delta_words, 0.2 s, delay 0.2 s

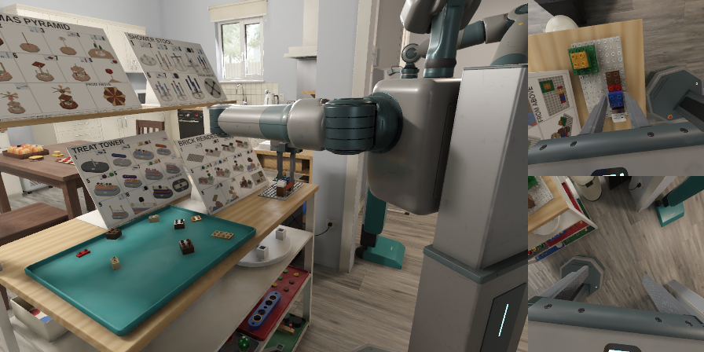R 583 154 1257, 0 100 0, 91 0 42, 128. L 89 387 1211, 0 100 0, 88 0 -47, 42. Base. Camera 458, 0 30 95, 100 1 0

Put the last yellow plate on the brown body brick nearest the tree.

R right 0 tipaway 0 L left 23 up 38 near 21 ccw 3 B500500500
